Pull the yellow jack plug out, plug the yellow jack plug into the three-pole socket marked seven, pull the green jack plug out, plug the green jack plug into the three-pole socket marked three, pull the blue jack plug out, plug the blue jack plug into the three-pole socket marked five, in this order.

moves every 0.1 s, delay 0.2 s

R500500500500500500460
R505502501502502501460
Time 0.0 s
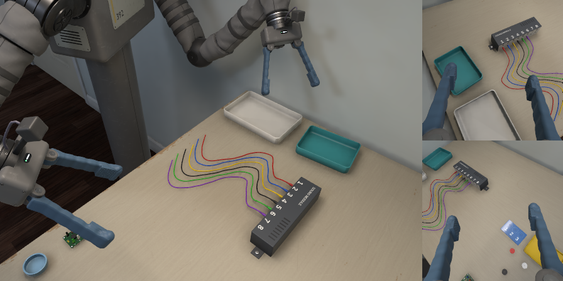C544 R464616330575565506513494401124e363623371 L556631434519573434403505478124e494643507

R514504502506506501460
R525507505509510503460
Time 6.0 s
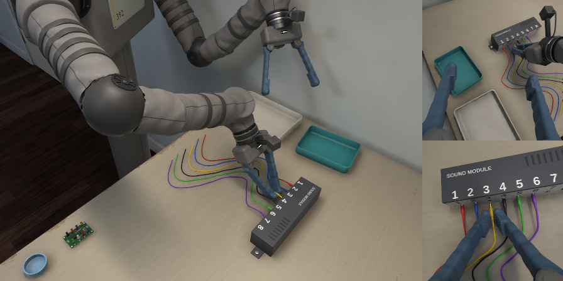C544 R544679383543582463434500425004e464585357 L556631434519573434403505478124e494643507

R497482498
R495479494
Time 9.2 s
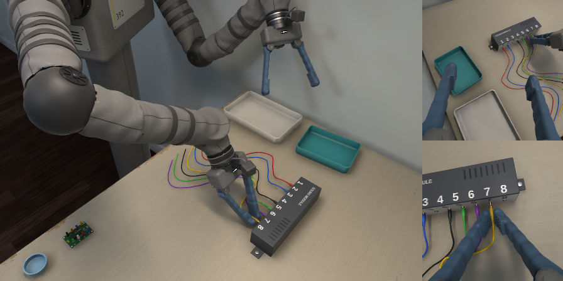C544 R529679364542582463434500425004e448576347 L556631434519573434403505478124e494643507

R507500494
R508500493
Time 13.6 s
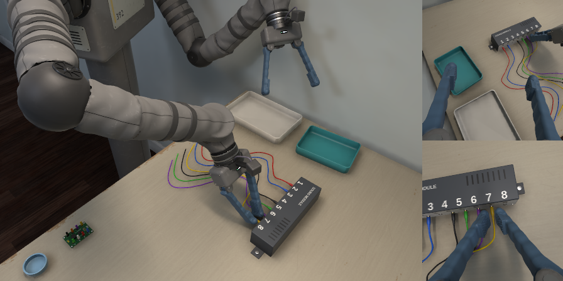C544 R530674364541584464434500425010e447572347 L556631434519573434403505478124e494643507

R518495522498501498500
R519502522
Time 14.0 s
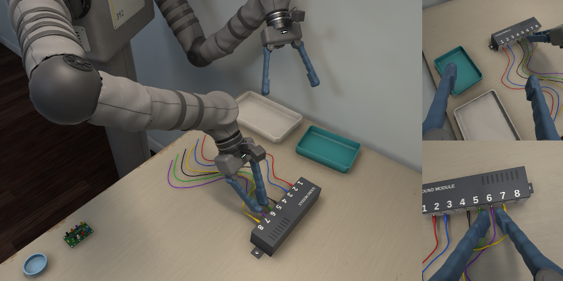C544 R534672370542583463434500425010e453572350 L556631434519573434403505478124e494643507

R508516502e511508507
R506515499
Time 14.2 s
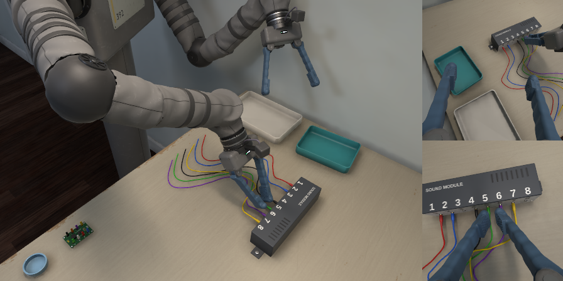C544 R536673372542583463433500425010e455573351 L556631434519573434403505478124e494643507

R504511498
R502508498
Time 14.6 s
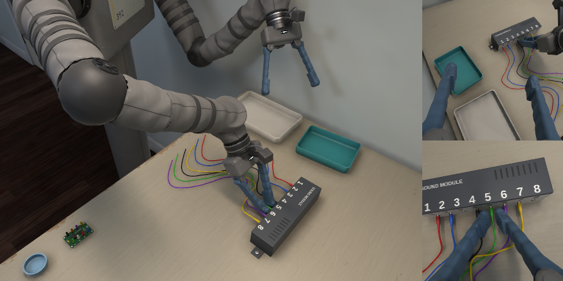C544 R538678372542583462433500425010e459576353 L556631434519573434403505478124e494643507

hold
R500501500500499500490
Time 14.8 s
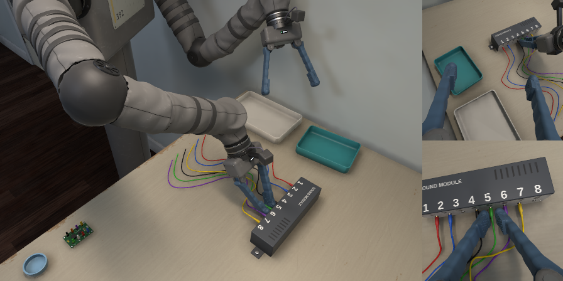C544 R539679372542583462433500425010e459576353 L556631434519573434403505478124e494643507

hold
hold
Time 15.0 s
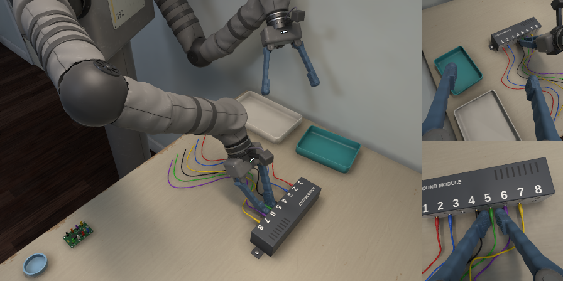C544 R539679372542583462433500425010e459576353 L556631434519573434403505478124e494643507

hold
hold
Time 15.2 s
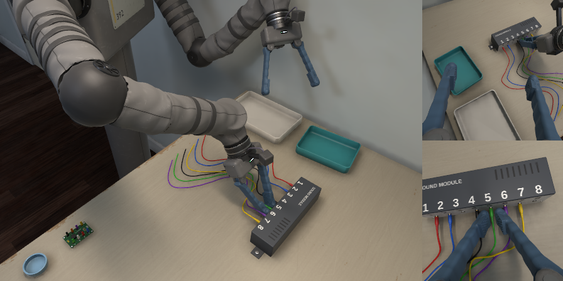C544 R539679372542583463434500425006e459576353 L556631434519573434403505478124e494643507

hold
hold
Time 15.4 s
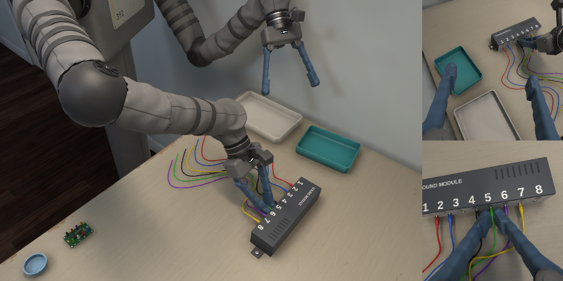C544 R539679372542583463434500425004e459576353 L556631434519573434403505478124e494643507

hold
R499500501
R497500502
R496500503
R494500505
R493500506
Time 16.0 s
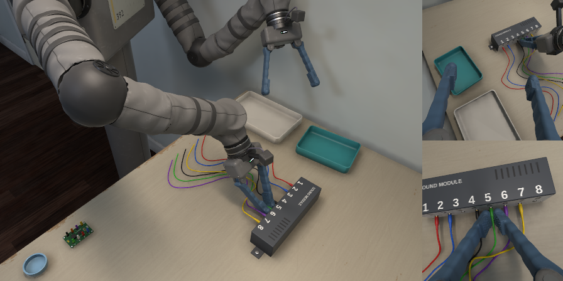C544 R539679372542583463434500425004e459576353 L556631434519573434403505478124e494643507

R492500506
R493500505
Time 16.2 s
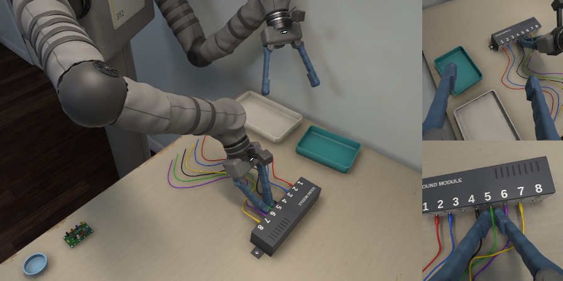C544 R538679372542583463434500425004e458576353 L556631434519573434403505478124e494643507

R495499504
R497495503
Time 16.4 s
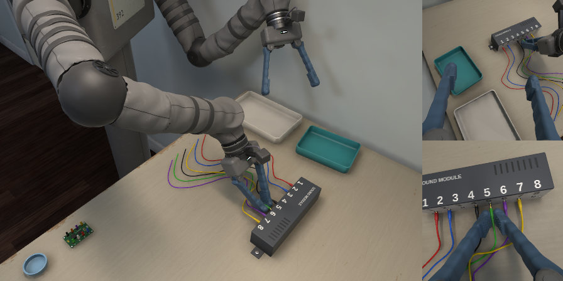C544 R537679373542583463434500425004e458576353 L556631434519573434403505478124e494643507

R499490502
R501484502
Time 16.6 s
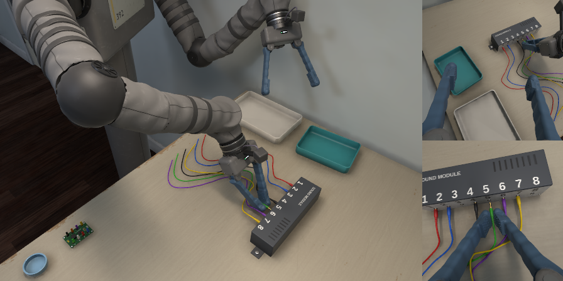C544 R536679374542583463434500425004e458576353 L556631434519573434403505478124e494643507

R503481503
R509483510e509488505
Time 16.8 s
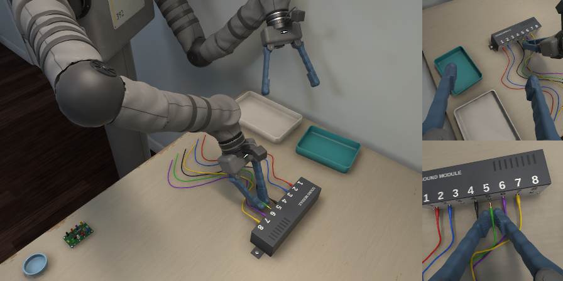C544 R535678374542583463434500425004e458576352 L556631434519573434403505478124e494643507

R514488517
R519495522
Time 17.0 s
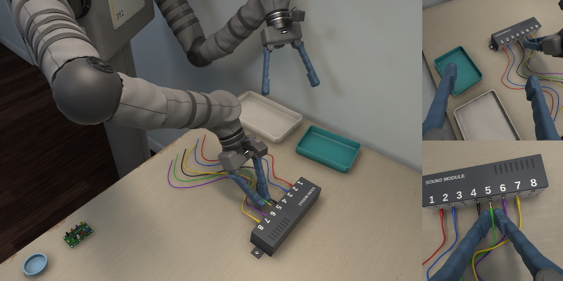C544 R536674375542583463434500425004e457574352 L556631434519573434403505478124e494643507

R519502523
R515510517
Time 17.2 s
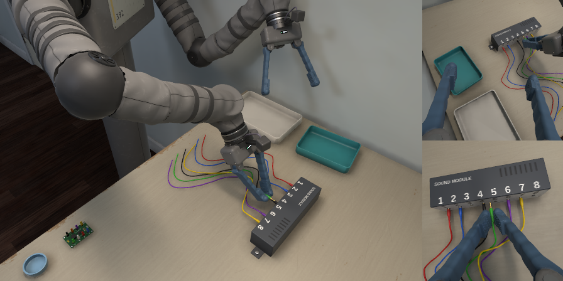C544 R538672377543583463434500425004e459572353 L556631434519573434403505478124e494643507

R510515512
R505516505
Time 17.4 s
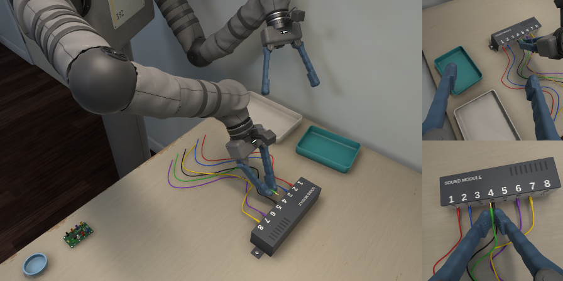C544 R542672382542583463434500425004e465573357 L556631434519573434403505478124e494643507

R502515502
R501511500
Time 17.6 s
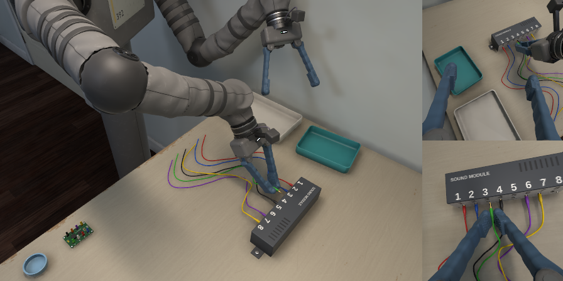C544 R543675384542583463434500425004e467575359 L556631434519573434403505478124e494643507

R501508499
hold
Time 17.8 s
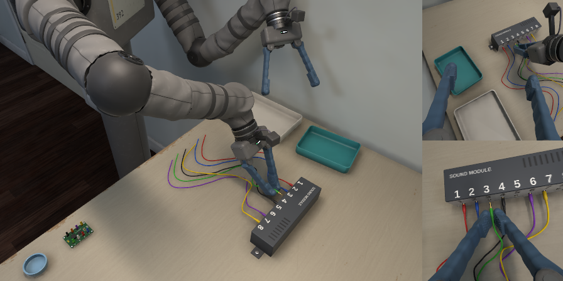C544 R544677384542583463434500425004e467577359 L556631434519573434403505478124e494643507

R501502499
hold
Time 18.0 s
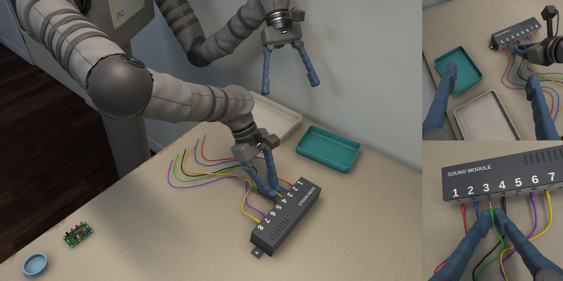C544 R544679384542583463434500425004e467578359 L556631434519573434403505478124e494643507

hold
hold
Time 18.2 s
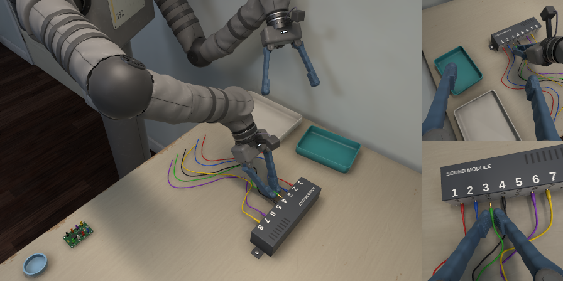C544 R544679384542583463434500425004e467578359 L556631434519573434403505478124e494643507

R501500499
R503500498
R503500497
R503500497
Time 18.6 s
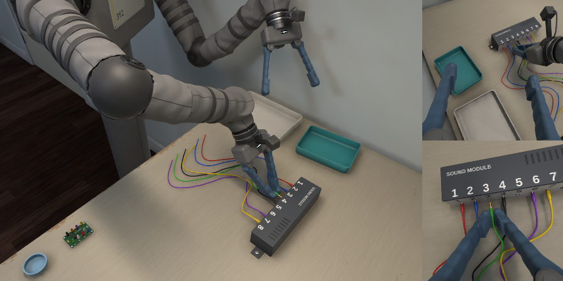C544 R544679383542583463434500425004e467578359 L556631434519573434403505478124e494643507

R503500498
R503500498
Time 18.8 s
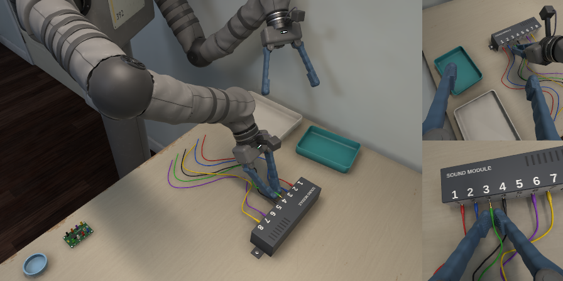C544 R545679383542583463434500425004e467578359 L556631434519573434403505478124e494643507

hold
R502500498
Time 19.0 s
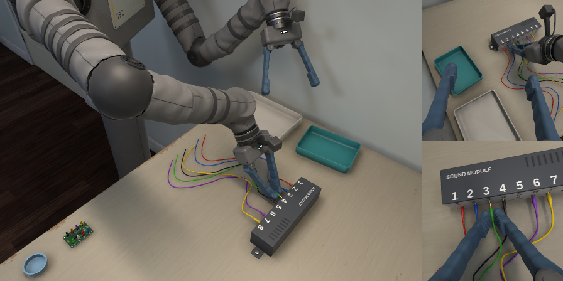C544 R545679383542583463434500425004e468578359 L556631434519573434403505478124e494643507

hold
hold
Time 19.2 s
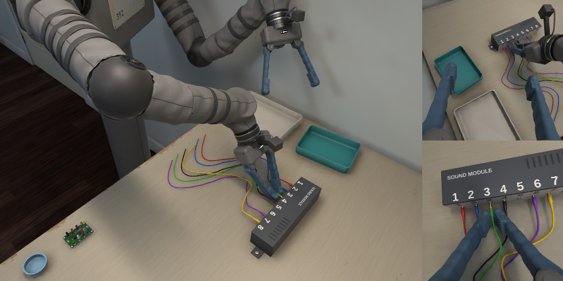C544 R545679382542583463434500425004e468578359 L556631434519573434403505478124e494643507

R502500497
R503500496
R505500495
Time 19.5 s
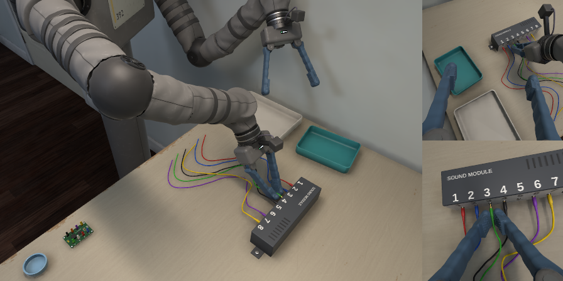C544 R545679382542583463434500425004e468578359 L556631434519573434403505478124e494643507

R505500494e502498502
R505500494
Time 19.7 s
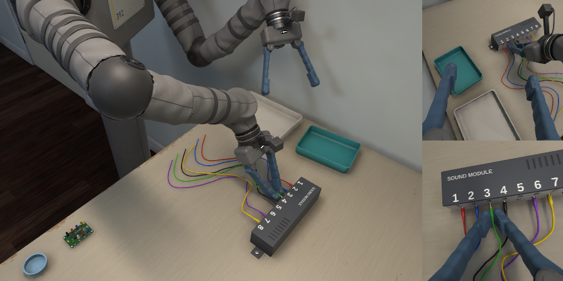C544 R546679382542583463434500425004e467578359 L556631434519573434403505478124e494643507

R506500494
R506500493
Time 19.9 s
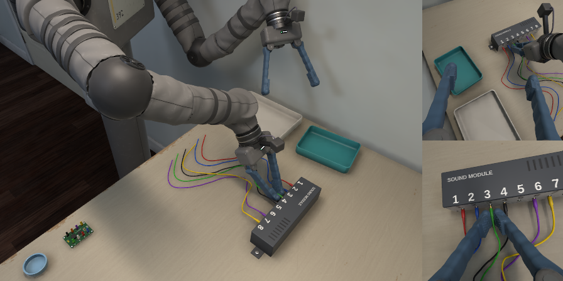C544 R546679382542583463434500425004e468578360 L556631434519573434403505478124e494643507

R507500493
hold
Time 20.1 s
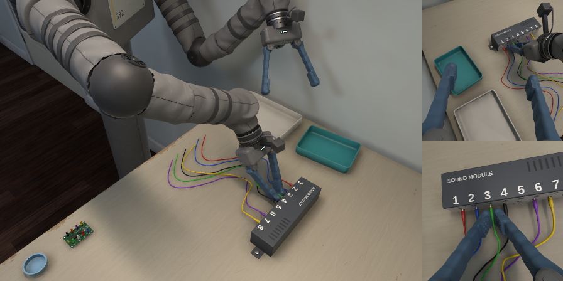C544 R547679381542583463434500425004e468577360 L556631434519573434403505478124e494643507

hold
hold
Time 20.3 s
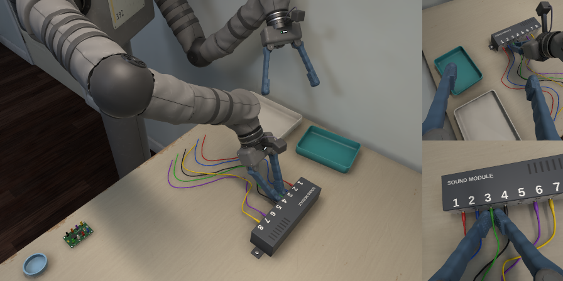C544 R547679381542583463434500425004e468578360 L556631434519573434403505478124e494643507

R502500497
R501500498499501499510
R500500498500501499504
hold
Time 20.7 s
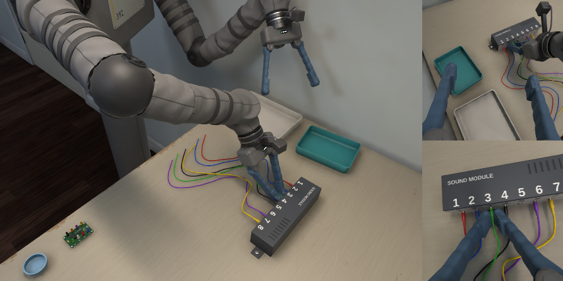C544 R547679381542583463434500425004e468578360 L556631434519573434403505478124e494643507

R500500498500500500500
hold
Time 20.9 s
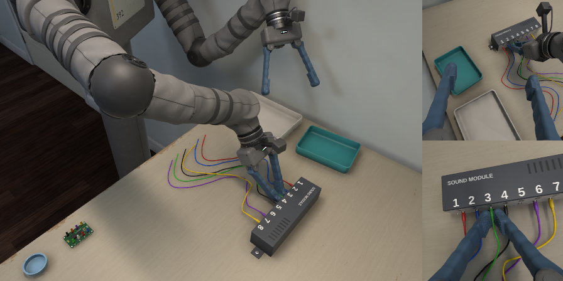C544 R547679381542583463434500425004e468578360 L556631434519573434403505478124e494643507

R500500500
hold
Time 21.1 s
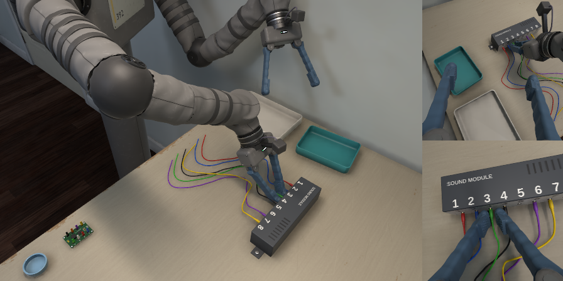C544 R547679381542583463434500425010e468578360 L556631434519573434403505478124e494643507

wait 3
R498495501
R497490503
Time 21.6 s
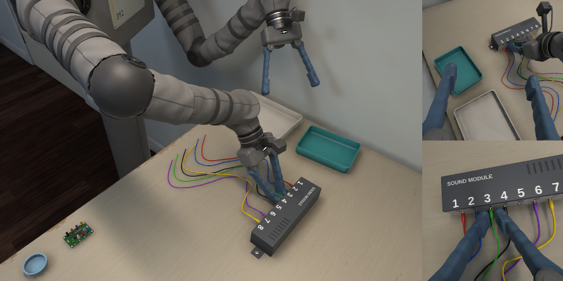C544 R547679381542583463434500425010e468578360 L556631434519573434403505478124e494643507

R496483505
R498481507
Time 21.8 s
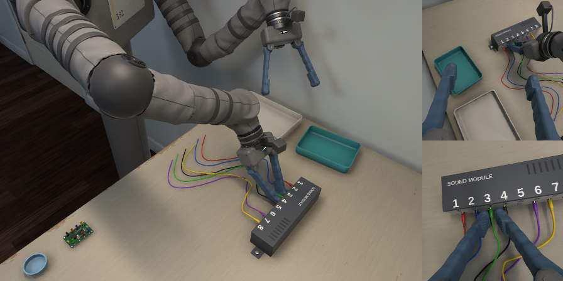C544 R547678381542583463434500425010e468577359 L556631434519573434403505478124e494643507

R505485512
R511492516
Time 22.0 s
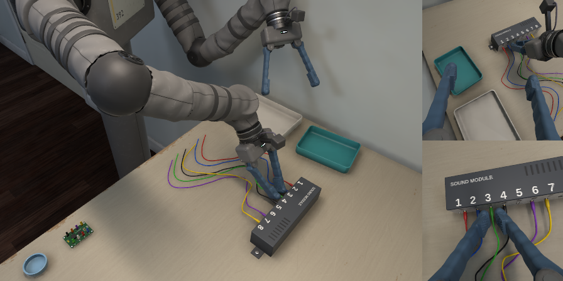C544 R546674382542583463434500425010e467575359 L556631434519573434403505478124e494643507

R512503514
R510512508
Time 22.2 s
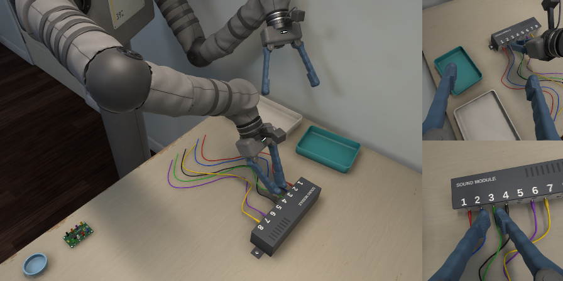C544 R547673384543583463434500425010e467574359 L556631434519573434403505478124e494643507

R506516502e508509508
R505515499
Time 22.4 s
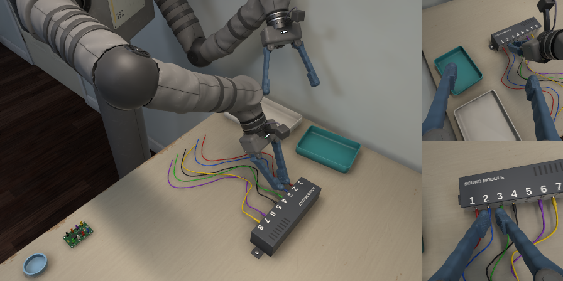C544 R549673386542583463434500425010e470574361 L556631434519573434403505478124e494643507

R503512498
R502508498
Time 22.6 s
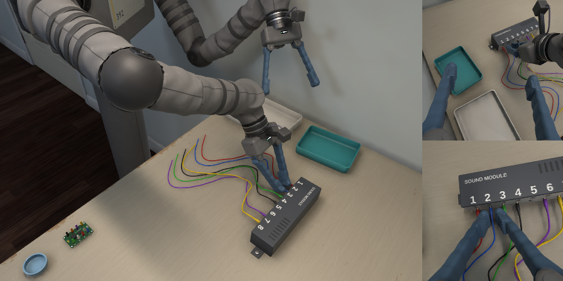C544 R550677386542583463434500425010e472577363 L556631434519573434403505478124e494643507

R502505499
hold
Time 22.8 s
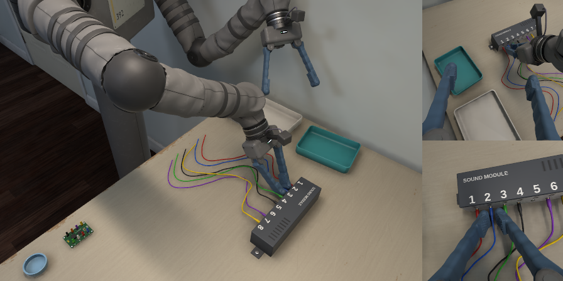C544 R551678386542583463434500425010e472578363 L556631434519573434403505478124e494643507

hold
R500500500500500500490
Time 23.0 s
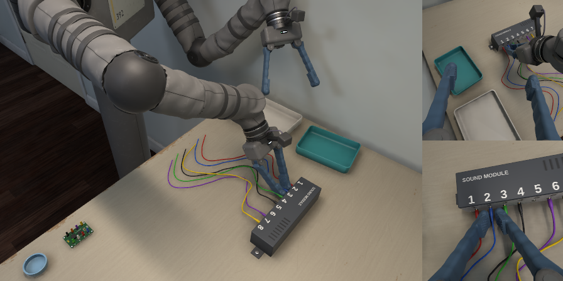C544 R551679386542583463434500425010e472578364 L556631434519573434403505478124e494643507

hold
hold
hold
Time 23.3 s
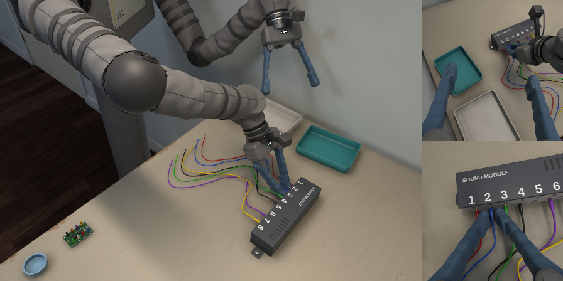C544 R551679386542583463434500425010e472578364 L556631434519573434403505478124e494643507

hold
hold
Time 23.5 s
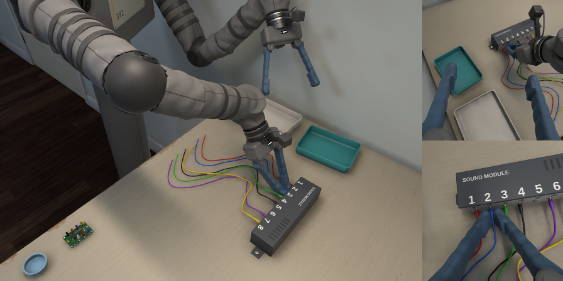C544 R551679386542583463434500425005e472578364 L556631434519573434403505478124e494643507

R499500501
R497500502
R496500503
R494500504
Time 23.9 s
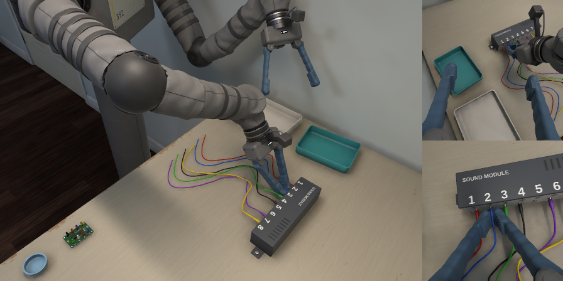C544 R551679386542583463434500425004e472578364 L556631434519573434403505478124e494643507

R492500506
R491500507
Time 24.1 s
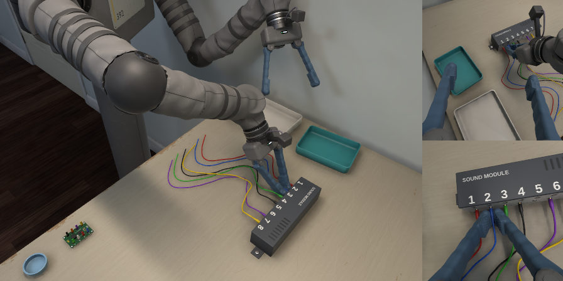C544 R551679386542582463434500425004e472578364 L556631434519573434403505478124e494643507

R491500507
R494499505
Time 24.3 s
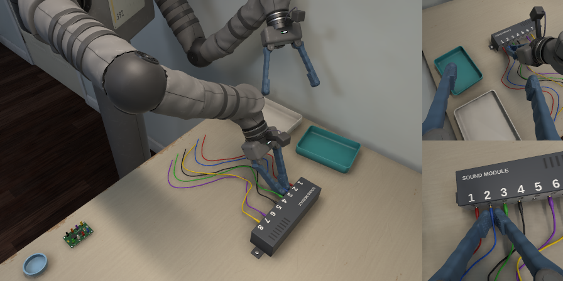C544 R549679387542583463434500425004e472578363 L556631434519573434403505478124e494643507

R497496502
R499491501
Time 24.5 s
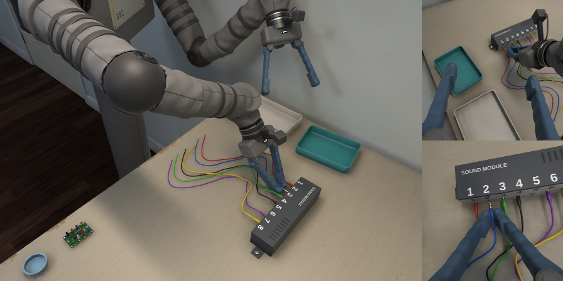C544 R548679388542583463434500425004e472578363 L556631434519573434403505478124e494643507

R499485500
R498481497
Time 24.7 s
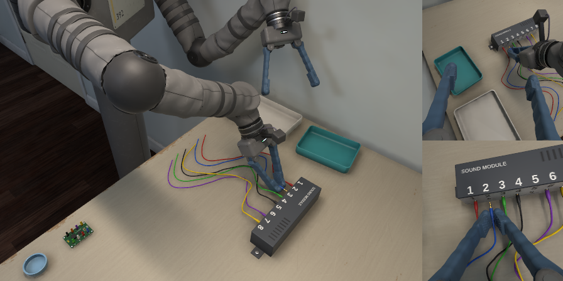C544 R548678388542583463434500425004e472577363 L556631434519573434403505478124e494643507

R492482491
R485487484
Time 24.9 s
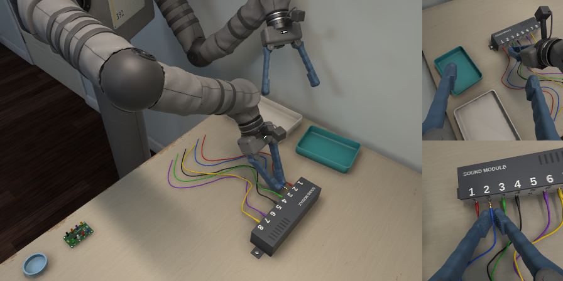C544 R548676388542583463434500425004e472577363 L556631434519573434403505478124e494643507

R479492477e477490482
R475497473e473493480
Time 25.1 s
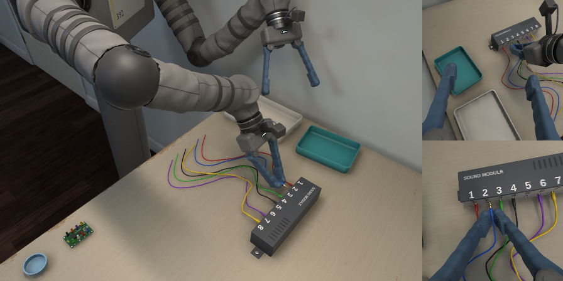C544 R546672387542583463434500425004e470574361 L556631434519573434403505478124e494643507

R476501473e473496482
R478506476e476500484
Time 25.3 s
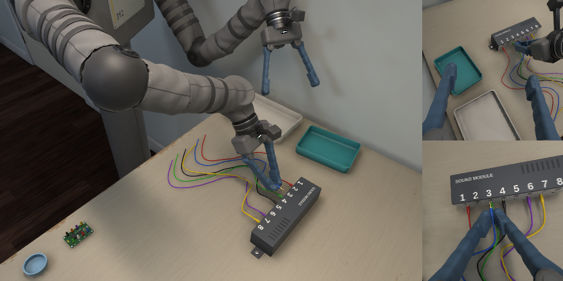C544 R542671382543582463434500425004e464572357 L556631434518573434403505478124e494643507

R484512483
R490516489
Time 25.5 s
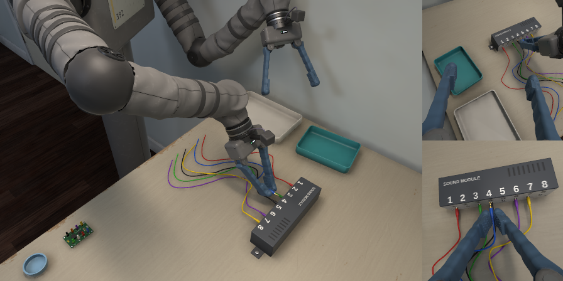C544 R538672377542583463434500425004e460572354 L556631434518573434403505478124e494643507

R495517495
R498515498
